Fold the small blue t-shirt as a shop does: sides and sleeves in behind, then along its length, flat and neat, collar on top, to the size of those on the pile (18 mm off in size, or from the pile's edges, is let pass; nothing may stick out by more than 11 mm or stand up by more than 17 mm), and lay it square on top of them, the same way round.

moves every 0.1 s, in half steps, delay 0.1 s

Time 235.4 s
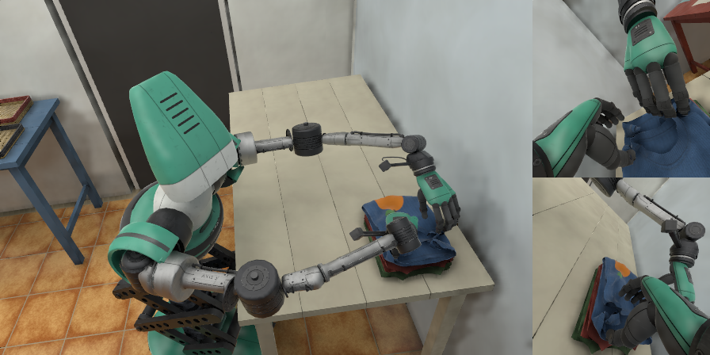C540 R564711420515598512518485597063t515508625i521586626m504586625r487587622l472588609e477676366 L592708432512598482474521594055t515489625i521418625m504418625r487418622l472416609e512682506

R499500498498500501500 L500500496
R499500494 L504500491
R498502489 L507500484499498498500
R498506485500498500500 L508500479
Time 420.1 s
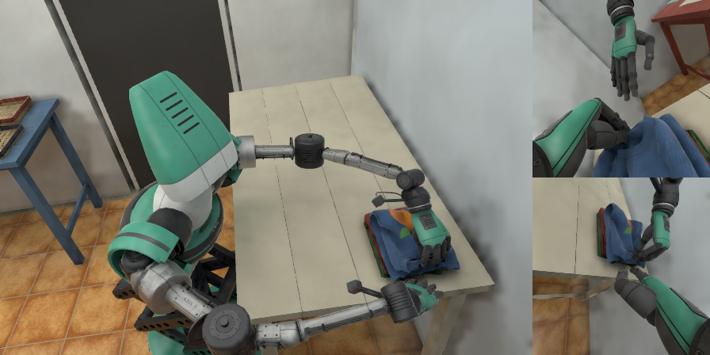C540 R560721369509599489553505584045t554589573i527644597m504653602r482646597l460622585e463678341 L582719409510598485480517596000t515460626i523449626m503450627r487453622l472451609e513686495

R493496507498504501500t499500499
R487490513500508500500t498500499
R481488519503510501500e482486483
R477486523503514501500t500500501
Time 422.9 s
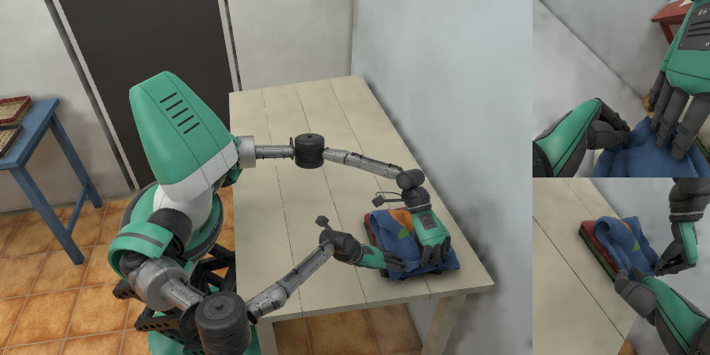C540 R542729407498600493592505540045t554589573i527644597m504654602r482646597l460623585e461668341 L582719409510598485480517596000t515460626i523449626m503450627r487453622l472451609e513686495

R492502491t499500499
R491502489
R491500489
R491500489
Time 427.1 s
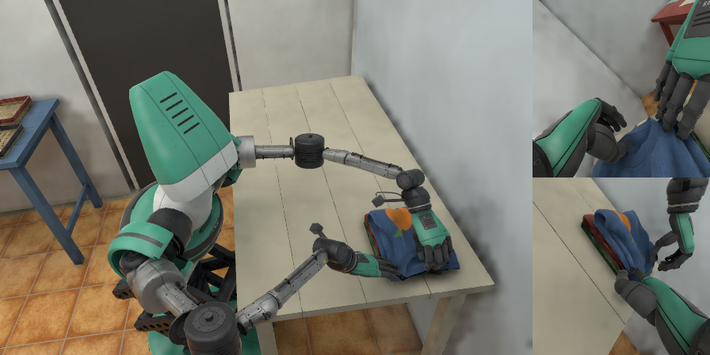C540 R538730402498600493591505540045t555589573i527644597m504654602r482646597l460623585e457668337 L582719409510598485480517596023t515472624i521434626m504434626r488434622l473432609e513686495

Rt499500499
hold
L500496500
L500492500
Rt501500501 L498482501
Rt502500501 L499474503
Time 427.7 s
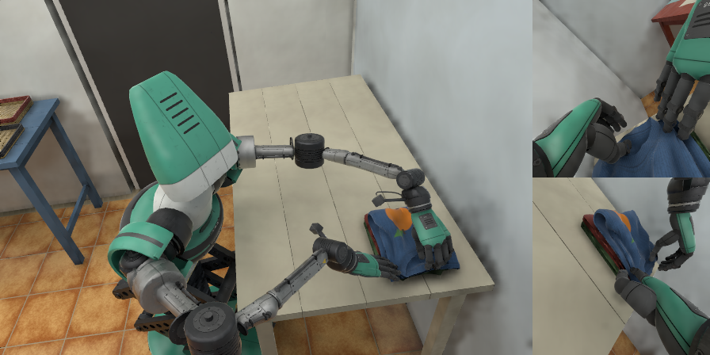C540 R538730402498600493591505540045t554589573i527644597m504654602r482646597l460623585e457669337 L582719409510598485480517596023t515472624i521434626m504434626r488434622l473432609e513686495

L500472504
Rt499500499 L503476505
R499492498t498500499 L504480507499502503500
R496478498 L505480509
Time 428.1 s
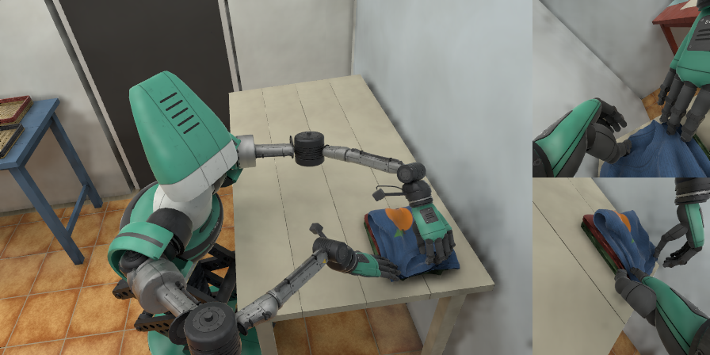C540 R538730402498600493591505540045t556589573i527644597m504654602r482646597l460623585e457668337 L582714410510598485480517596023t515472624i521434626m504434626r488434622l473432609e513683495

R491468494502500499500 L507482512499500503500
R489464490t501500501 L511482514499500503500
R489468486502498496500t502500501 L515486517500500504500
R492476479503496493500e474494481 L517486520
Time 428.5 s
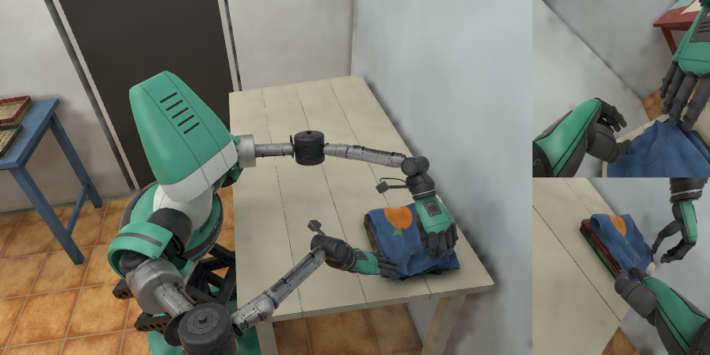C540 R536725401498600494592504540044t554589573i527644597m504653602r482646597l460623585e454667335 L584710412508598484480517596023t515472624i521434626m504434626r488434622l473432609e513682493

R492484472504494491500t499500499e469500477 L518488522499502503500
R490486469504494491500e466504474 L519488524499502503500
R490490461505496492500e462508472 L520494525499500503500
R493492458505496492500 L522494524499500503500
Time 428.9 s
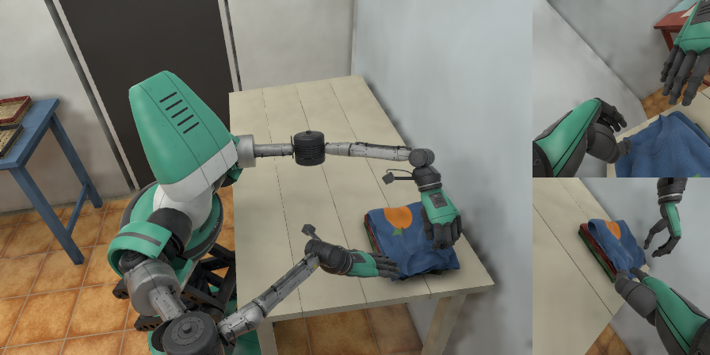C540 R535721396504600496590498543044t554589573i527644597m504653602r482646597l460623585e448667330 L588708416505598484481517597023t515472624i521434626m504434626r488434622l473432609e513679489

R494496459505496492500t501500501 L521496522
R495496468503496493500t502500502 L514494515
R496498479t502500501 L506498510501500502500
Rt499500499
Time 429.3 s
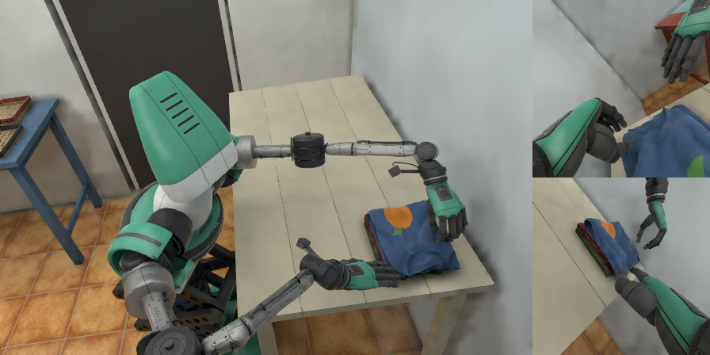C540 R534720388510600499588492546044t555589573i527644597m504653602r482646597l460623585e441669325 L592707421504598483480517597023t515472624i521434626m504434626r488434622l473432609e512676483

R502500499500500500500
R500500500
Rt500499500 Li500501500m500501500r500501500
Rt501500501 L501500502499498498500t500496500i500506500m500506500r500505500l500504500
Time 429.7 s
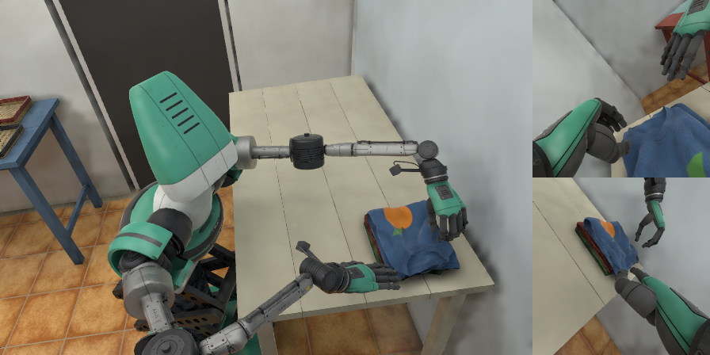C540 R534720387510599499588491546044t554589572i527644597m504653602r482646597l460623585e440670325 L592707421503599483480517597023t515472624i521434626m504434626r488434622l473432609e511674479

Rt502500502 L502500503499496498500
Rt501500501 L505502509502490499500t500496500i500506500m500506500r500505500l500505500
Rt499500499 L507500507501486497500t500496500i500504500r500504500l500504500
Rt498500499 L508504509500484496500t500496500l500504500
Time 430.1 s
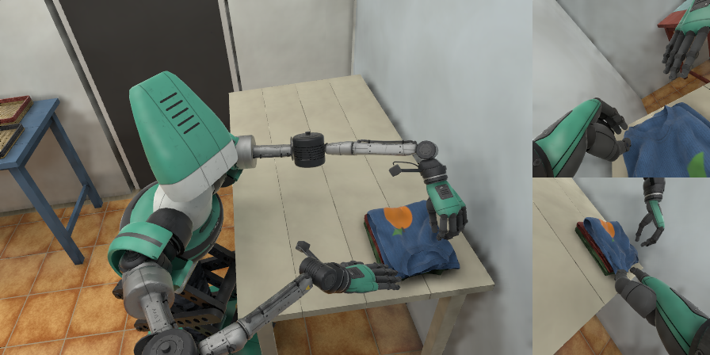C540 R534720387510599499588491546045t556589574i527644597m504653602r482646597l460623585e440670325 L593707422505599484477517596013t515468624i521440626m504440626r488439622l473436609e512676485

L508508509498482497500t500499500m500501500e503510552
L508510509498480497500t500495499i500503499m500502499
Rt501500501 L508512509500480496500t500498500i500500499m500501500
Rt502500501 L507512507500480496500i500499500
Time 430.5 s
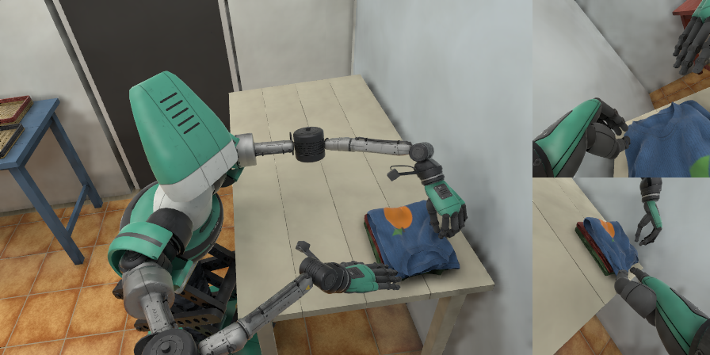C540 R534720387510599499588491546044t554589573i527644597m504653602r482646597l460623585e440670325 L595709424509598484465518592007t515465624i521443626m504443625r488442622l473440609e513679495

L508514505500480496500m500499500
Rt499500499 L507518503500480496500
L507520503500482496500
L504522502499484498500
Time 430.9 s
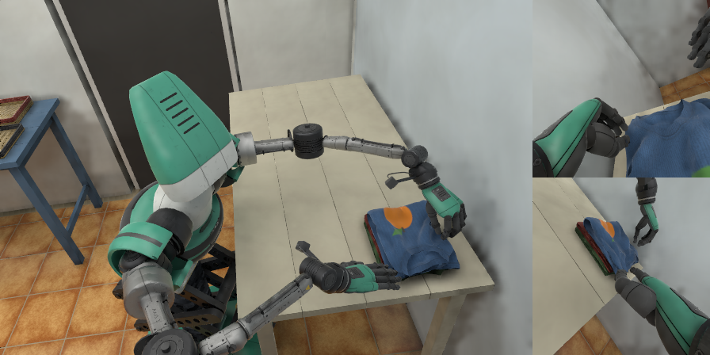C540 R534720387510599499588491546044t555589574i527644597m504653602r482646597l460623585e440670325 L597712425514598486453519586006t515463624i521442626m504443625r488442622l473440609e513681502

L504526502499488498500
Rt501500501 L503534498
Rt502500501 L503544498
L502542499
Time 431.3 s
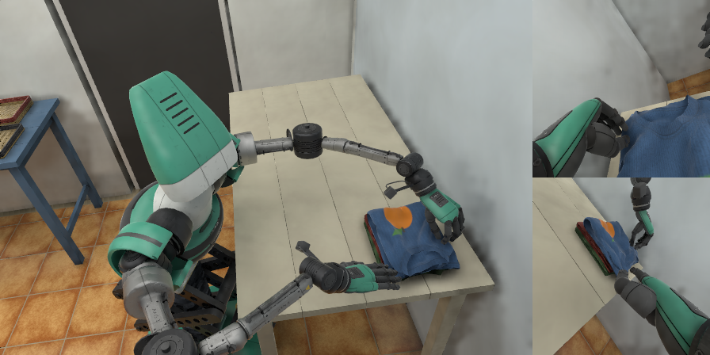C540 R534720387510599499588491546044t554589573i527644597m504653602r482646597l460623585e440670325 L598718425517598486446521582006t515463624i521442626m504442625r488442622l473440609e513683504

Rt499500499 L502532499
L501516497
L500506496t500501500
L500502493
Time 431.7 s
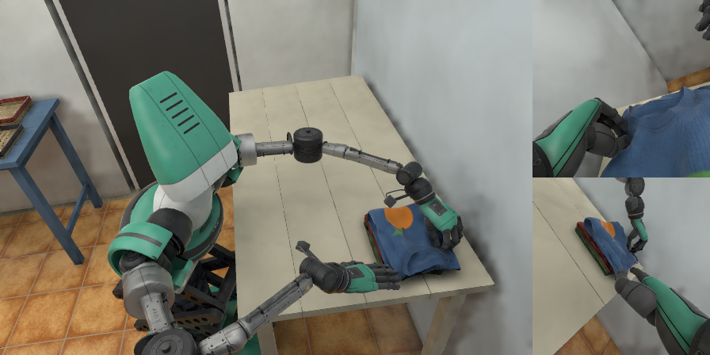C540 R534720387510599499588491546044t554589573i527644597m504653602r482646597l460623585e440670325 L598724425517598486446521582006t515463624i521442626m504442625r488442622l473440609e513686503

Rt501500501 L501502490
Rt502500501 L503502489
L504500488
Rt499500499 L503500486
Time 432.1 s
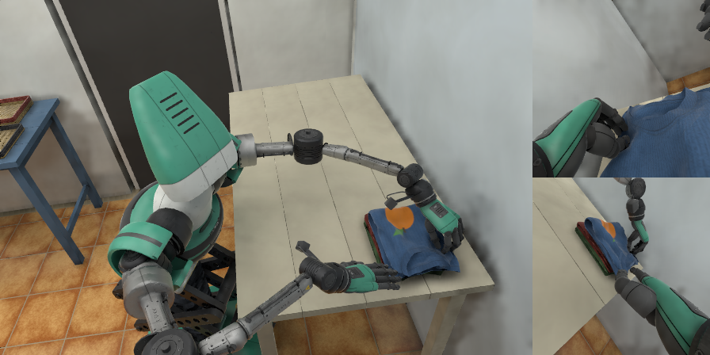C540 R534720387510599499588491546044t555589573i527644597m504653602r482646597l460623585e440670325 L599725423517598487446521582007t515464624i521442625m504442625r488442622l473440609e513686501

L502500485
L502502487
Rt500500501 L502500487
Rt501500501 L502500487t501499501
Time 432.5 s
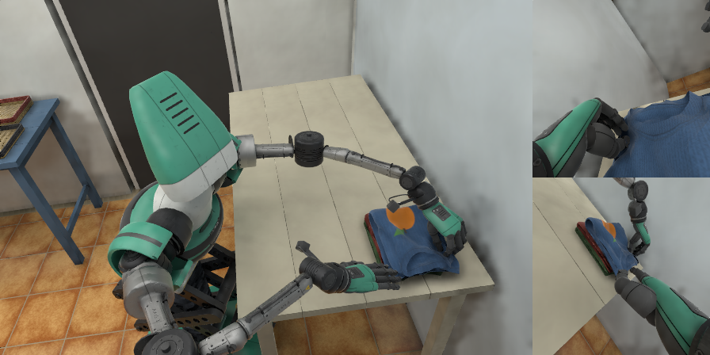C540 R534720387510599499588491546044t554589572i527644597m504653602r482646597l460623585e440670325 L599725420517598487446521582007t515465624i521442625m504442625r488442622l473440609e513686498

Rt502500501 L503500486
L503500486
Rt499500499 L503500486
L503500489t501498499
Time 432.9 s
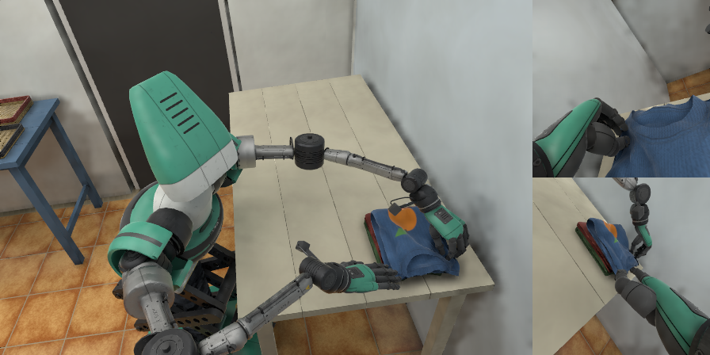C540 R534720387510599499588491546044t556589574i527644597m504653602r482646597l460623585e440670325 L600725418517598487446521582007t514465625i521442625m504442625r488442622l473440609e513686494

L502502492
hold
Rt501500501 Lt501499499
Rt502500501
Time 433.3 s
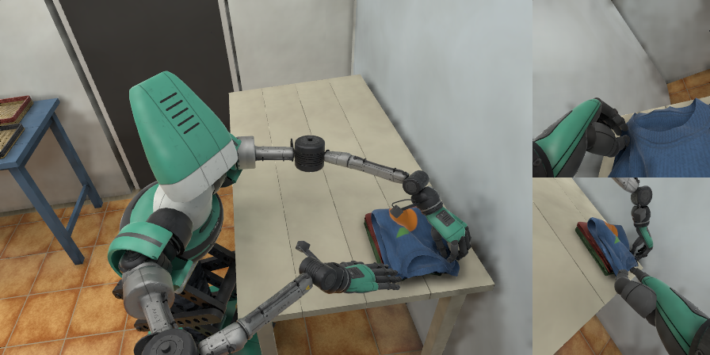C540 R534720387510599499588491546044t554589573i527644597m504653602r482646597l460623585e440670325 L600725416517598487446521582006t515464625i521442625m504442625r488442622l473440609e513686492

hold
Rt499500499
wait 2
Rt500500501
Rt501500501 Lt501500500
Rt502500501
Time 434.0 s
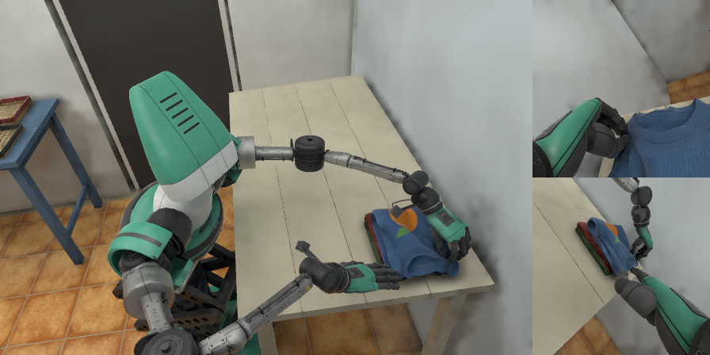C540 R534720387510599499588491546044t555589573i527644597m504653602r482646597l460623585e440670325 L600725416517598487446521582006t515463624i521442625m504442625r488442622l473440609e513686492

Lt501500501
Rt499500499
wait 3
Rt501500501
Rt502500501 Lt501499499
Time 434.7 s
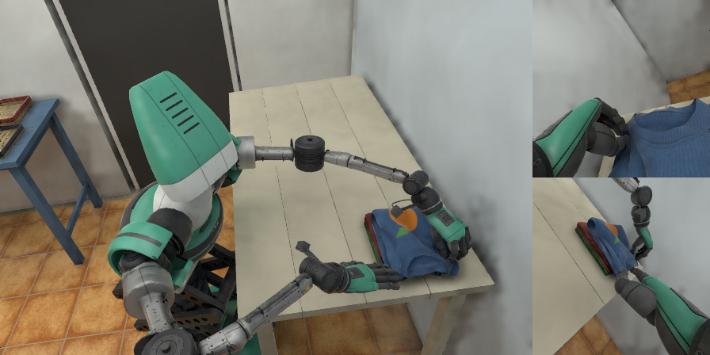C540 R534720387510599499588491546044t554589572i527644597m504653602r482646597l460623585e440670325 L600725416517598487446521582007t515464625i521442625m504442625r488442622l473440609e513686492

hold
Rt499500499
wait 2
Rt500500501
Rt501500501
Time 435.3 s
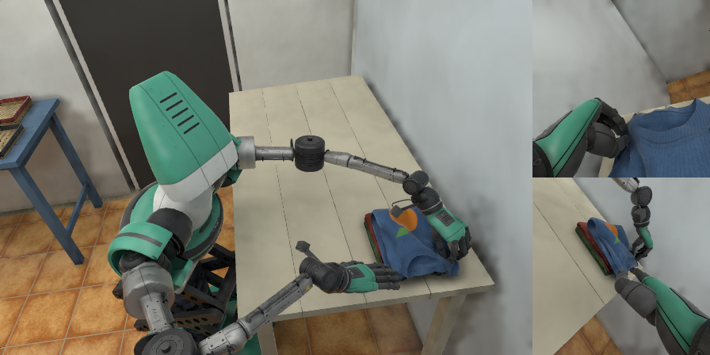C540 R534720387510599499588491546044t554589572i527644597m504653602r482646597l460623585e440670325 L600725416517598487446521582006t515464624i521442625m504442625r488442622l473440609e513686492

Rt502500501 Lt501500500
hold
Rt499500499
Rt498499499
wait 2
Rt501500501
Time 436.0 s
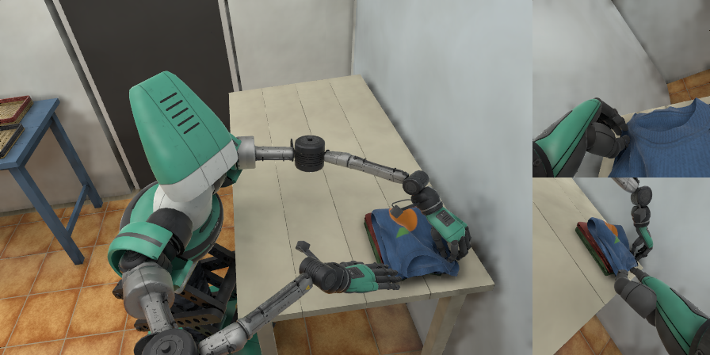C540 R534720387510599499588491546045t554588572i527644597m504653602r482646597l460623585e440670325 L600725416517598487446521582007t515464624i521442625m504442625r488442622l473440609e513686492

Rt502500502
hold
Rt498500499 Lt500499501
hold
Rt498500499
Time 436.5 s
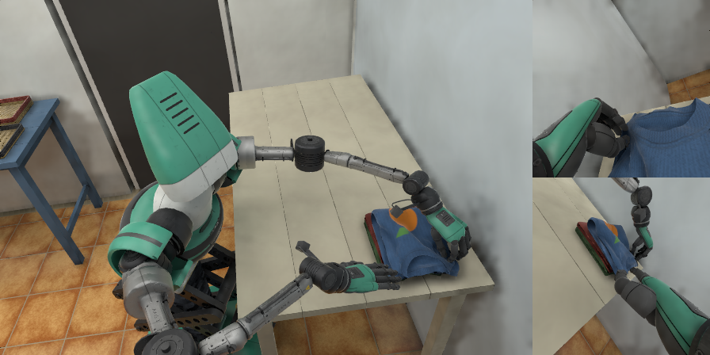C540 R534720387510599499588491546045t555589573i527644597m504653602r482646597l460623585e440670325 L600725416517598487446521582007t515464625i521442625m504442625r488442622l473440609e513686492

hold
Rt501500501
Rt502500501 Lt501500499
hold
Rt499500499
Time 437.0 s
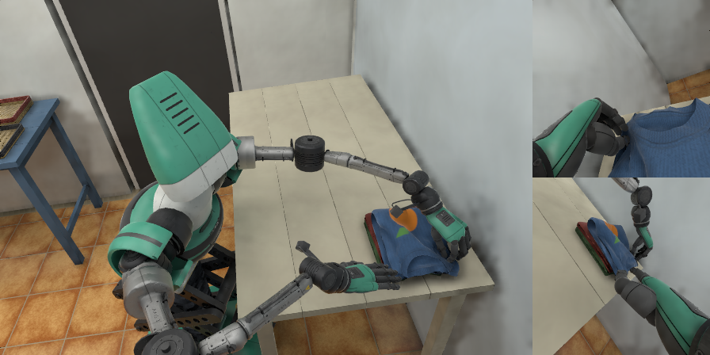C540 R534720387510599499588491546045t555589574i527644597m504653602r482646597l460623585e440670325 L600725416517598487446521582006t515464625i521442625m504442625r488442622l473440609e513686492

hold
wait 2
Rt501500501
Rt502500501
hold
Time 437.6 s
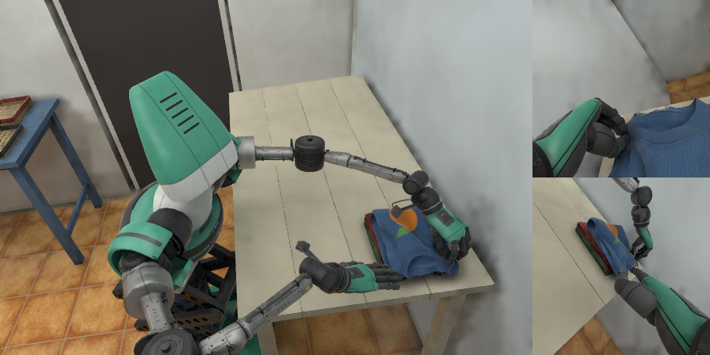C540 R534720387510599499588491546045t555589573i527644597m504653602r482646597l460623585e440670325 L600725416517598487446521582007t515464624i521442625m504442625r488442622l473440609e513686492

Rt499500499
Rt498500499
Lt501499500
Rt500500501
Rt501500501
Rt502500501
hold
Rt499500499
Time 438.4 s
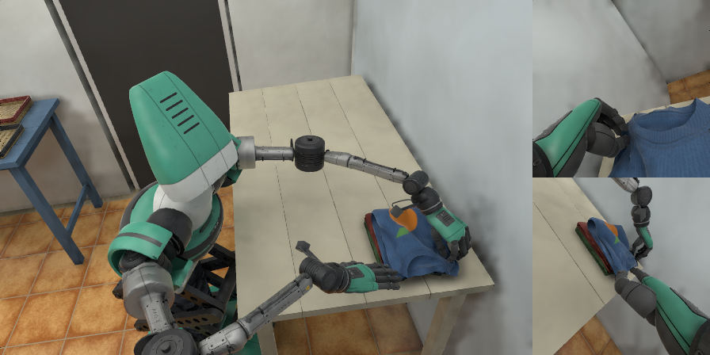C540 R534720387510599499588491546045t554589573i527644597m504653602r482646597l460623585e440670325 L600725416517598487446521582006t515464624i521442625m504442625r488442622l473440609e513686492

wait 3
Rt501500501
Rt502500501
hold
Rt499500499
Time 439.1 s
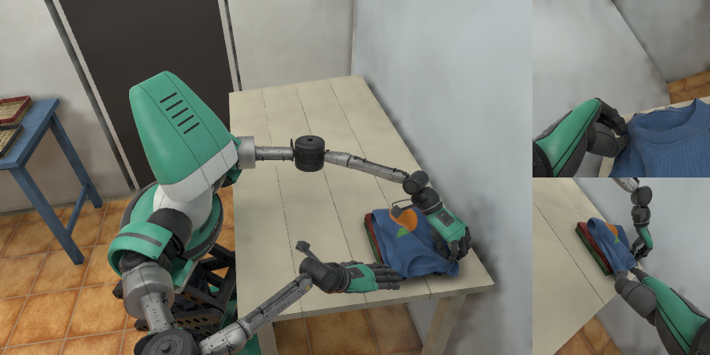C540 R534720387510599499588491546045t554589572i527644597m504653602r482646597l460623585e440670325 L600725416517598487446521582006t515464624i521442625m504442625r488442622l473440609e513686492

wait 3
Rt501500501
Rt502500502
Rt502500501
Rt499500499
R501500502t498500499
R505498504
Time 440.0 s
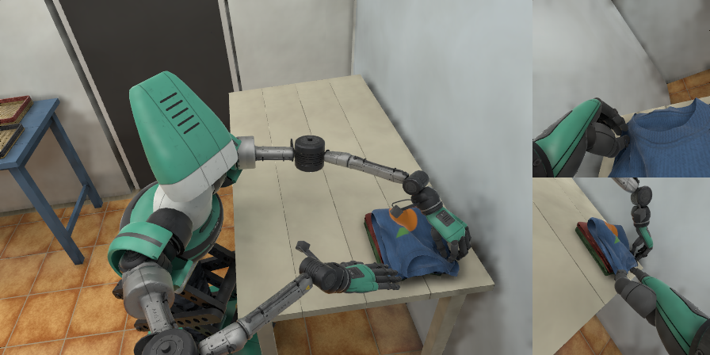C540 R534720387510599499588491546045t555589574i527644597m504653602r482646597l460623585e440670325 L600725416517598487446521582006t515464624i521442625m504442625r488442622l473440609e513686492

R510496508499500503500t501500500 Lt500500499
R517494513t501500501
R526492519498498504500t502500501
R531492523496498505500
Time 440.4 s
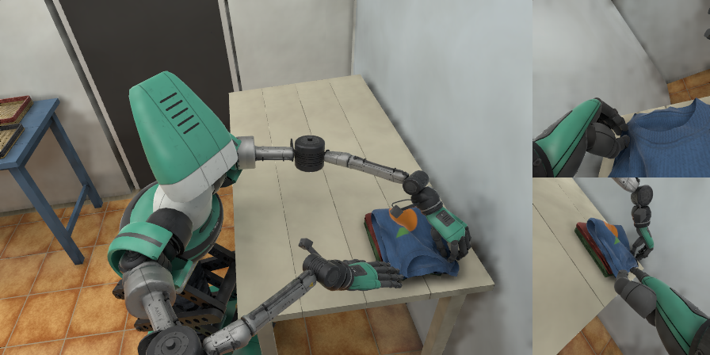C540 R537719389509600499588493546045t555589573i527644597m504653602r482646597l460623585e445669327 L600725416517598487446521582007t515464624i521442625m504442625r488442622l473440609e513686492

R534492526496498505500t499500499 Lt501498500i500502500m500501500r500505500l500505500
R534494526496498505500 Lt501493498i500505498m500502499r500506500l500506500
R534494526497498507500e540488534 Lt501488497i500507498m500503499
R536494528497498507500 Lt501490497r500503500
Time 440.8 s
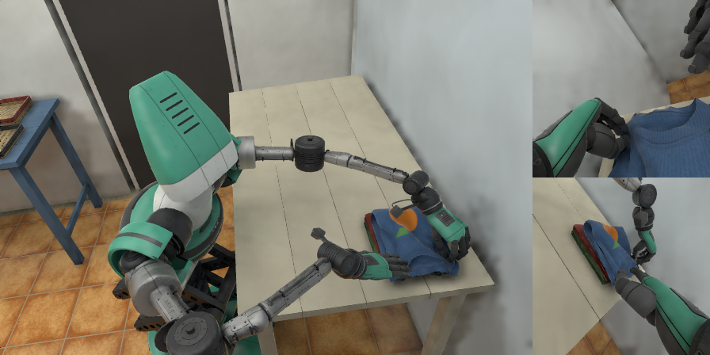C540 R543718393505600496588497548045t554589573i527644597m504653602r482646597l460623585e451668332 L600725416517598487446521582003t515462623i521445625m504443625r488445622l472444609e513686492

R536496528498500504500t501500501 Lt501496499
R534498529498500504500t502500501 Lt501499500i499502499r500502500l500501500
R533498527496498505500 Lt500501501i500501500
R533498527496498505500t499500499 Lt500502501l500501500
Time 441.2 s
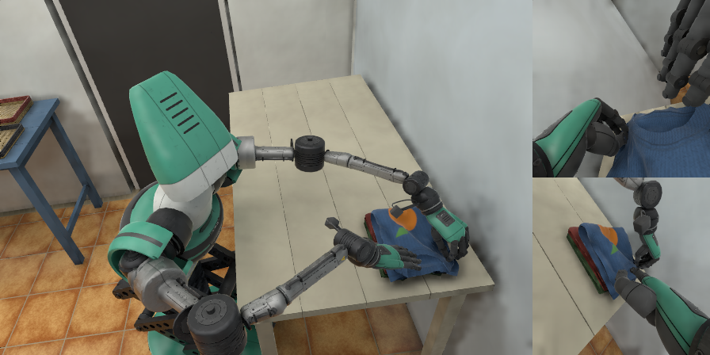C540 R550717399500600495588502548045t555589573i527644597m504653602r482646597l460623585e460666340 L600725416517598486446521582000t515457622i521447625m504445624r488449622l473446609e513686492

R534500529496498505500 Lt500502501i500500501m500500501l500501500
R537508529 Lt500502501r500501500l500501500
R537518529 Ll500501500
R530532526500500500500t501500501e525512537 Lm500501500r500502500l500502500
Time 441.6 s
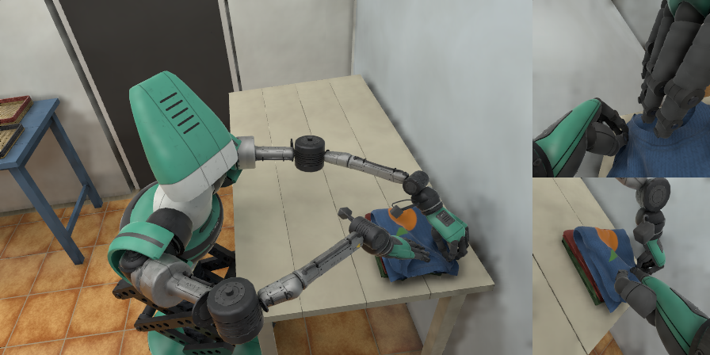C540 R558718405497600492587507549045t554589572i527644597m504653602r482646597l460623585e469668352 L600725416517598486446521582000t515459624i521446626m504445625r488450622l472448609e513686492

R520540518t502500501
R510542508
R504540502t499500499 L497496499
R500530500 L497488499t500501500
